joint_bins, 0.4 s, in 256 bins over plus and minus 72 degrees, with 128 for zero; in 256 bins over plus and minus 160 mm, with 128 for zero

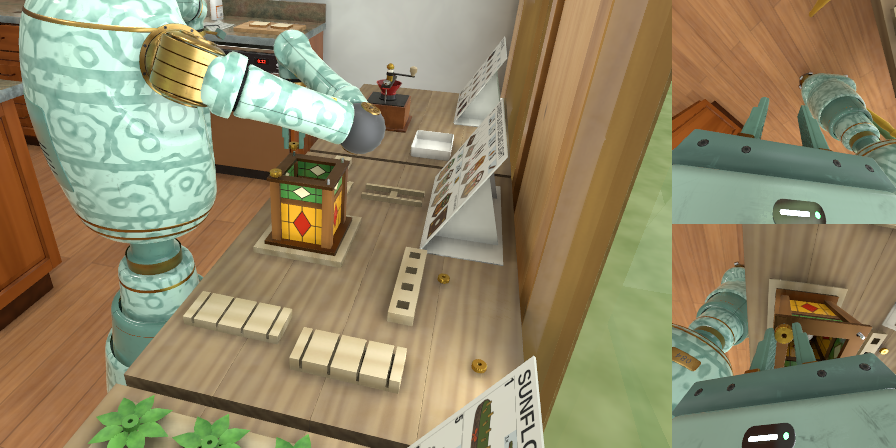R joints 70 26 -71 123 128 -139 -96, 342 -76 1014, -1 -1 -100, 87 -49 -1, 24. L joints 77 96 -74 133 122 -105 -119, 302 406 1042, 2 0 -100, -16 -99 -1, 42. Torso joints 375. Base. Camera -228 -1060 1468, 50 70 -51, 82 -57 3

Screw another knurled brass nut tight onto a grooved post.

125 128 128 128 125 128 127 0 128 128 128 128 128 128 128 96 128 128 128 128
